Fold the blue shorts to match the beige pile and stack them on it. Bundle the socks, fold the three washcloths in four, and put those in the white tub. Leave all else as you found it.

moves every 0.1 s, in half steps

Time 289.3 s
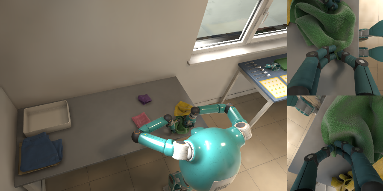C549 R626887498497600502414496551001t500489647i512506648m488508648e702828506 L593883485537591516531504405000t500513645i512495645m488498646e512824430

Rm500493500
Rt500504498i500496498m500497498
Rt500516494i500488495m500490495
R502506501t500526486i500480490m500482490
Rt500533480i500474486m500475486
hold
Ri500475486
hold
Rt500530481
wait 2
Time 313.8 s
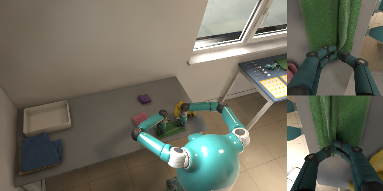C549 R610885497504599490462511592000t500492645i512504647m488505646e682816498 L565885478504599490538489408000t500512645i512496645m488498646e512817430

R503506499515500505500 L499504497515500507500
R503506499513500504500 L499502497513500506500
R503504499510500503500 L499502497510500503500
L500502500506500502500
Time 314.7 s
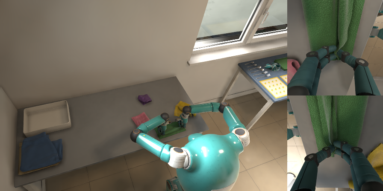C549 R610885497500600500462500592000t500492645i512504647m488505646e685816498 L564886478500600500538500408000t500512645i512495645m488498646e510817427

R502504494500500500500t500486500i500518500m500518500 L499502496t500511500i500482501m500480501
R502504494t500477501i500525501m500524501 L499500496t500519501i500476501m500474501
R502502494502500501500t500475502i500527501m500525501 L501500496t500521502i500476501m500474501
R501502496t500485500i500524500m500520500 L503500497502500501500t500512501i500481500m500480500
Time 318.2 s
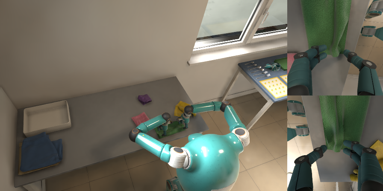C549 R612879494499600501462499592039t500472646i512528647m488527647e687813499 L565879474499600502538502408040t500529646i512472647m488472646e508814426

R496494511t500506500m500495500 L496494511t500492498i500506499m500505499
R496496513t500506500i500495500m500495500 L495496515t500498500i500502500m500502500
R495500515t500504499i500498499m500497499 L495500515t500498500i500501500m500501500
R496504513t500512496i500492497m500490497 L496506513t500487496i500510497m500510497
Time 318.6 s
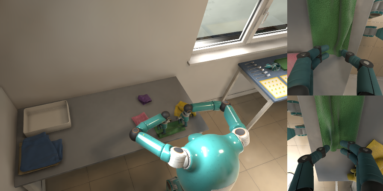C549 R611878497499600501462499592024t500478645i512520646m488520646e686812499 L564878478499600502538502408028t500522645i512477646m488477646e509813427

R497508510t500504498i500497499m500497499 L497510510t500498500i500503500m500502500
R498508506t500509497i500493498m500494498 L498508506t500496499i500504500m500503500
R499506502t500496502i500503502m500503502 L499506502t500488496i500510498m500509498
Lt500500501i500501500m500500501
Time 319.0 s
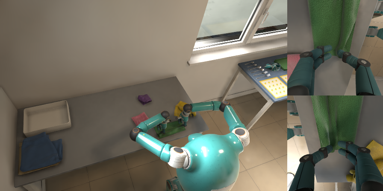C549 R610879498499600501462499592016t500484644i512516646m488517646e685813499 L564879479499600502538502408008t500511642i512486645m488485645e509814428

Lt500506502i500497501
Lt500509503i500494502
hold
R500504500 L500502500t500502501
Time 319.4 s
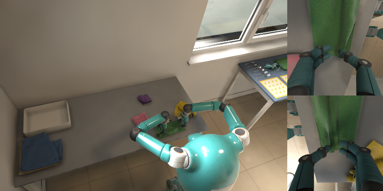C549 R610880498499600501462499592021t500480645i512519647m488519647e685813499 L564879479499600502538502408021t500519645i512481646m488481646e509814428

R500506500 L500506500
R500510500 L500510500
R500512500 L500514500
R501514498 L501516498
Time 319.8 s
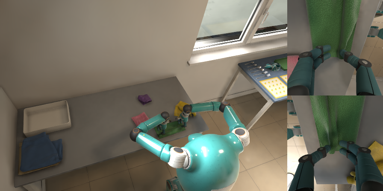C549 R610882498499600501462499592021t500480645i512519647m488519647e685814499 L564882479499600502538502408022t500520646i512481646m488481646e509815428

R501516498 L501516498
R500516500 L500514500
R500514500 L500514500
R500510500 L500512500
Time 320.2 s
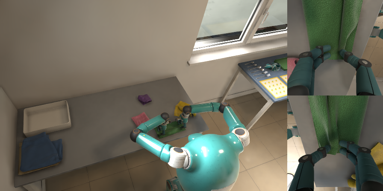C549 R610885498499600501462499592021t500480645i512519647m488519647e685816498 L564885478499600502538502408022t500520646i512481646m488481646e510816427

R500508500 L500510500
hold
hold
hold
R501502498502500501500t500490501i500509500m500508500 L501502498t500509500i500491500m500491500
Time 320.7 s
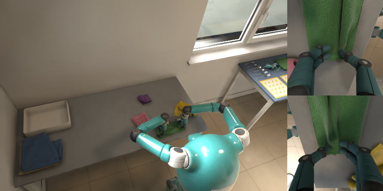C549 R610885498499600501462499592021t500480645i512519647m488519647e685816498 L564885478499600502538502408022t500520645i512481646m488481646e510817427

R501502496t500481500i500518499m500517499 L501502496t500519499i500485500m500485500
R502500494t500480500i500520499m500519499 L500502494t500521499
R502500494t500484499i500516499m500516499 L501502492t500518499
R502500494t500490499i500504500m500508500 L502502492t500512500
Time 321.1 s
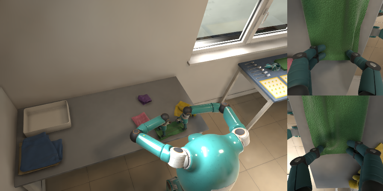C549 R611886496499600502462498592062t500459645i512539646m488538646e686816498 L564886477499600502538502408055t500539644i512467647m488467646e510817427

R502500494t500498499i500498500m500499500e499492502 L502502494
R502500494t500516498i500488499m500488499 L502502494t500498501i500503500m500503500
R501500496t500529495i500480497m500479497 L502500494t500487500i500509499m500509499
R501500496t500533491i500477495m500475495 L502502494t500479497i500514497m500514497
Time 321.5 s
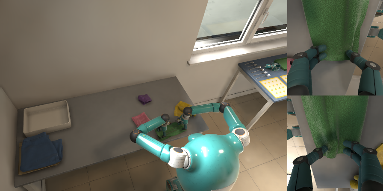C549 R611886495499600502462498592029t500478642i512524644m488524644e686815498 L565886476499600501538502408046t500535645i512472646m488472646e509817427

R501500496t500522494i500482496m500481496 L501502496502500501500t500480496i500514497m500514497
R501500496t500508499i500490499m500490499 L501500496t500488498
R501500496t500498504i500498502m500498502 L501500496t500497500i500504500m500504500
R501500496t500495505i500501503m500501503 Lt500501502i500501501m500501501
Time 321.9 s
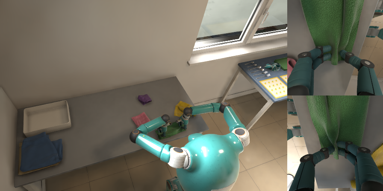C549 R611886494499600502462498592006t500490640i512513643m488512644e686816498 L565886475499600502538502408020t500520642i512483644m488483644e509817426

Rt500495504i500502502 Lt500503502i500500502m500500502
Rm500501501 Lt500503502i500499501
Rt500498502i500501501m500501501 Lt500503502i500500501m500500501
Rt500498501
Rt500498501i500501501m500501501 Li500500501m500499501
R500498500 L500500500
R500496500i500501501 L500498500
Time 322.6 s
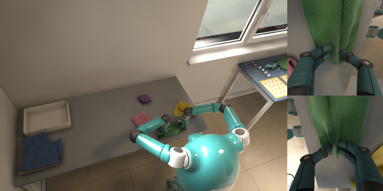C549 R611886494499600502462498592013t500484644i512515646m488514646e686816498 L565886475499600502538502408023t500522644i512482646m488482646e509817426

R500494500t500499501 L500496500
R500494500m500501500 L500496500m500501500
R499494502 L500494500
R499496502
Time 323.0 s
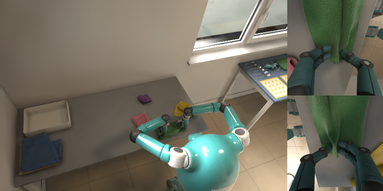C549 R611884494499600502462498592015t500483645i512516646m488515646e686815499 L565885475499600502538502408024t500523645i512482646m488482646e509817426

R500496500t500492500i500508500m500509500 L500496500
R500496500t500483500i500516500m500517500 L500496500
R500494500t500483500i500516500m500517501 L500494500
R500496500i500511500
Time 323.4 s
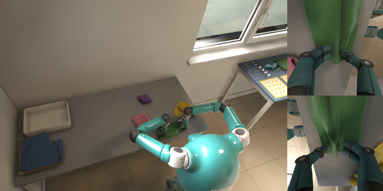C549 R611883494499600502462498592042t500470646i512529647m488528646e686814499 L565883475499600502538503408024t500523645i512482646m488482646e509816426

R500498500 L498498499
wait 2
R500500500
L500500500
R500494500 L500494500
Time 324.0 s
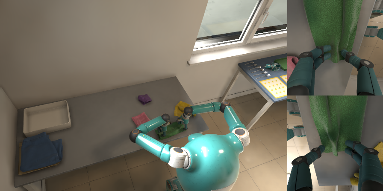C549 R611883494499600502462498592051t500465645i512534647m488533647e686814499 L565883475499600502538503408024t500523645i512482646m488482646e509816426

R500488500 L501488498
R500482500 L501482498
R501480498 L500478500
R501476498 L502474501t500506500i500489500m500489500
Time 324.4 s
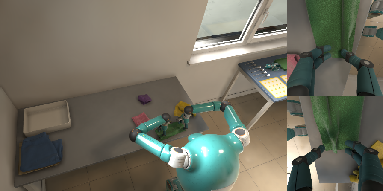C549 R611879494499600502462498592051t500465645i512534647m488533647e686812499 L565880475499600502538503408024t500523645i512482646m488482646e508814426

R501472498 L503472499t500512500i500484500m500484500
R499472497 L501472498
R501476498 L500476500m500492500
R500482500 L500482500
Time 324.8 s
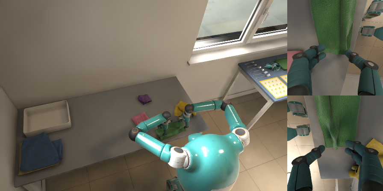C549 R611874494499600502462498592051t500465645i512534647m488533647e687810500 L565874475499600502538503408050t500535645i512467646m488467647e508811427

R500486500 L500486500t500501501
L500492500
hold
hold
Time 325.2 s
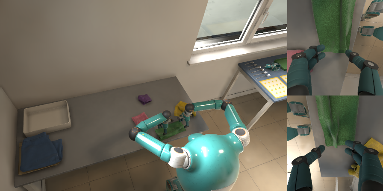C549 R612872494499600502462498592051t500465645i512534647m488533647e687809500 L565872475499600502538503408052t500536646i512466646m488467647e507810427

L499502496
R500504500 L501504490
R500506500500498500500 L501506484498498499500
R500508500 L500508481
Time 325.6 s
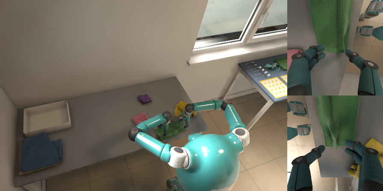C549 R612873494499600502461498592051t500465645i512534647m488533647e687809500 L565873472499600502539502408052t500536646i512466646m488467647e507810426

R500512500498498499500 L501510479498498499500
R500514500498498499500 L501514477498496499500
R500516500498496499500 L503516478
R500518500 L502518482500498500500
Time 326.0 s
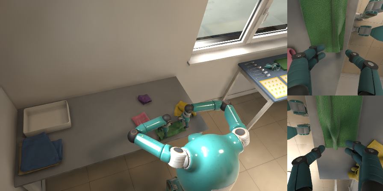C549 R611876494499600501459499591051t500465645i512534647m488533647e687811500 L566876468499600501541501409052t500536646i512466646m488467647e506812424

R500522500498496499500 L501520485498498499500
R500522500 L502524486498496499500
R500524500 L501526490
R500524500 L502524494
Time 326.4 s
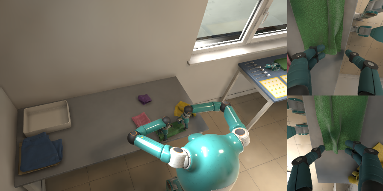C549 R611881494500600500458500591051t500465645i512534647m488533647e686813499 L566881465500600500543500410052t500536646i512466646m488467647e506815422

R502522501 L501524496
R501520503 L501522496
R500516500 L501518498
R500512500 L500512500
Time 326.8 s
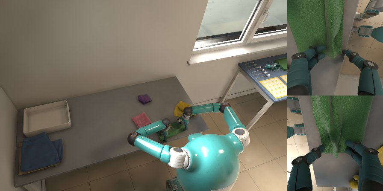C549 R612885494500600500458500591051t500465645i512534647m488533647e686816498 L566885465500600500543500410052t500536646i512466646m488467647e506817421

R500508500 L500506500
hold
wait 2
Rt500505500i500495500m500495500 L499500502t500494500i500505500m500505500
hold
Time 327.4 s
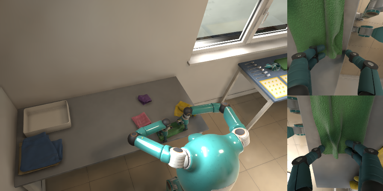C549 R612886494500600500458500591051t500465645i512534647m488533647e686816498 L566886465500600500543500410052t500535646i512466646m488467647e506818421

Rt500505500i500495500m500494500 L499500504t500494499m500505500
Rt500505500i500495500m500494500 Lt500494499i500505500m500505500
Rt500505500i500495500m500494500 L499500504t500495500i500505500m500505500
Rt500505500i500495500m500494500 Lt500496500i500505500m500505500
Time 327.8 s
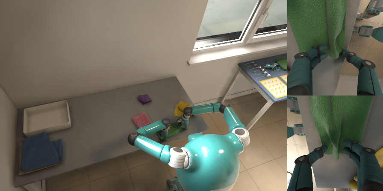C549 R612885494500600500458500591037t500472645i512527647m488526647e686816498 L566886465500600500543500410036t500527645i512473646m488473647e506818422

Rt500505500i500495500m500494500 L499500502t500496500i500505500m500505500
Rt500505500i500495500m500494500 L499500502t500495500i500505500m500505500
Rt500505500i500495500m500494500 L497500503i500505500m500505500
Rt500505500i500495500m500494499 Lt500496500i500505500m500505500
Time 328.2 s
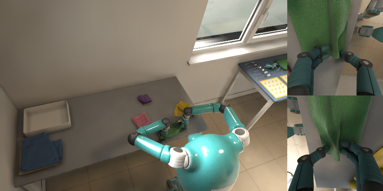C549 R612885494500600500458500591025t500478645i512522647m488520647e686816498 L566886466500600500543500409026t500521645i512478647m488479647e506817422

Rt500505500i500495500m500494499 L499500504t500495500i500505500m500505500
Rt500505500i500495500m500494500 Li500505500m500505500
Rt500505500i500495500m500495500 L499502502t500495500i500505500m500505500
Rt500505500i500494500m500495500 L497502503t500495500i500505500m500505500
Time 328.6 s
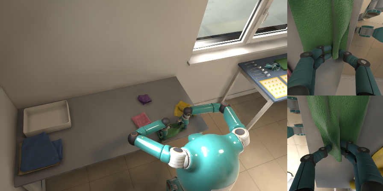C549 R612885494500600500458500591014t500484646i512516647m488514647e686816498 L565886466500600500543500410015t500516645i512484647m488484647e506817422

Rt500505500i500494500m500494500 Lt500495500i500505500m500505500
Rt500506500i500494500m500494500 L499500502t500495500i500505500m500506500
R499500502t500506499i500494499m500493499 L499500502t500495500i500505500m500506500
Rt500507499i500493499m500492499 L499500504t500495500i500506500m500506500
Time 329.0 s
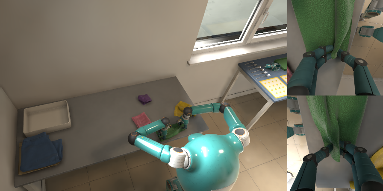C549 R611885494500600500458500591006t500487647i512511647m488510648e686816498 L565886467500600500543500410006t500512646i512488647m488489647e506817422

Rt500502499i500493499m500492499 Lt500494499i500506499m500507499
Ri500493499m500496498 Lt500498499i500507499m500508499
Ri500492499m500497498 Li500507499m500506499
Ri500492498 Li500507499m500503498
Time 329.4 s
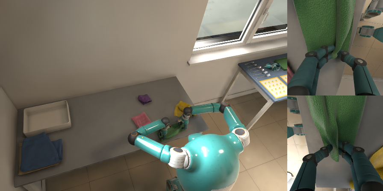C549 R611885494500600500458500591006t500485647i512508648m488508648e686816498 L565886467500600500543500410004t500513647i512491648m488491648e506817422

Rt500505498i500496498m500496498 Li500508499
Rt500517493i500488494m500487495 Lt500491496i500507496m500509496
Rt500527486i500480489m500479490 Lt500480490i500515492m500518493
Rt500533480i500475485m500474485 Lt500470483i500523487m500525488
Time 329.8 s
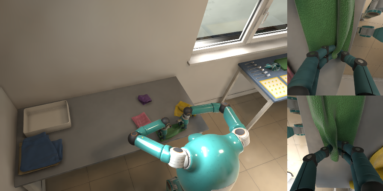C549 R611885494500600500458500591003t500487646i512507647m488507647e686816498 L565886467500600500543500410002t500512646i512494647m488493647e506817422

Ri500475486m500475486 Lt500469481i500524486m500526486
Li500524486
Rt500531481
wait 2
R499490504 L498490506
R498478508 L496478511
R496466513502498501500 L494466519502500501500
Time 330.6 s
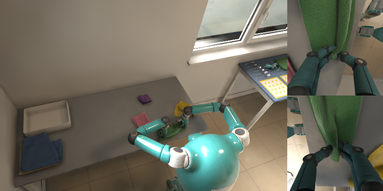C549 R611883495500600500458500591002t500488646i512506647m488506647e686815499 L565883468500600500543500410000t500511645i512494647m488495647e506816423

R494460517 L492460525
R494452519502498501500e496466507 L491452529502498501500
R493448521502500501500 L490448530504498501500
R493446523504500501500 L491446533
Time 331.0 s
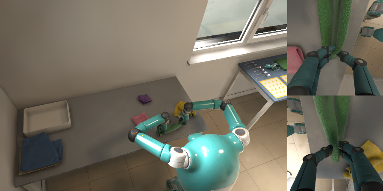C549 R610875498499600502457498590001t500488646i512506647m488506647e686808500 L563875473499600502543502410000t500511645i512494647m488495647e506810425

R493446521 L491446533502500501500
R493446521504502501500 L489444532503502503500
R493446521504504501500 L489444532503504503500
R494446519504506501500 L489446532504506501500
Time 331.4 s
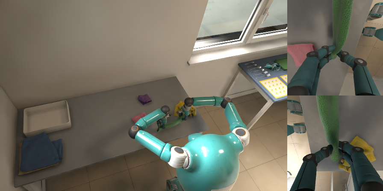C549 R608862503498600505458495591001t500488646i512506647m488506647e685802501 L560861481498600504542505409000t500511645i512494647m488495647e507804428

R492444518504506501500 L489446532504508501500
R491444520504508501500 L488446532504506501500
R491446522504508501500 L487446534506506502500
R492448525504506501500 L486448535505506504500
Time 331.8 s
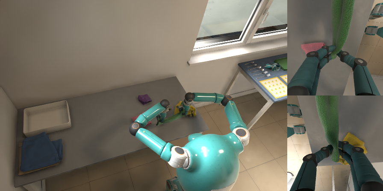C549 R607849508497600508463492593001t500488646i512506647m488506647e683796501 L558850488497600508537508408000t500510645i512494647m488495647e508798430

R491448527504506501500 L488448536503506503500
R491450529504504501500 L489450539504504501500
R489452532504502501500e490466499 L487452540504502501500
R488452538504502501500 L487452540
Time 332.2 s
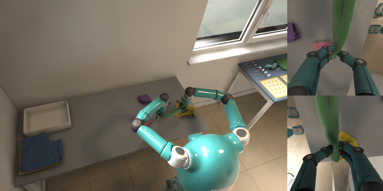C549 R605839514496599510466489593001t500488646i512506647m488506647e681789501 L555839497496599510534511407000t500510645i512494647m488495647e511792433

R486454542504500501500 L486454542504500501500
R487460540504500501500 L489460541
R489466539 L488466536
R492472531 L491472529504500501500
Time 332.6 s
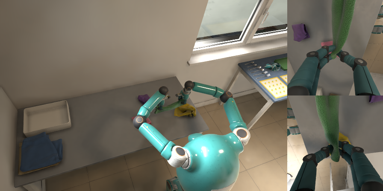C549 R602830523496599512466487593001t500488646i512506647m488506647e677784501 L553830505496599512534512407000t500510645i512494647m488495647e515788437

R493480523502500501500 L493480521
R496490513 L496490511
hold
hold
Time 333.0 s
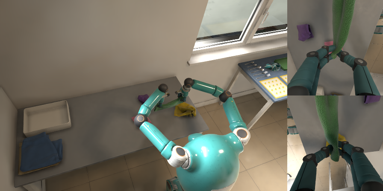C549 R601827526495599513466486593001t500488646i512506647m488506647e675783500 L552827508495599513534514407000t500510645i512494647m488495647e516786439

hold
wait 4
E503487
E510461
E517429
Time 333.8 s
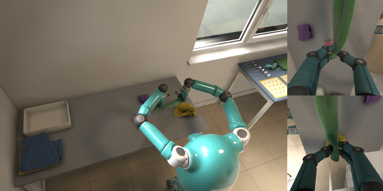C549 R601827526495599513466486593001t500488646i512506647m488506647e675783500 L552827508495599513534514407000t500510645i512494647m488495647e516786439

E522407
E523405
E518425
hold
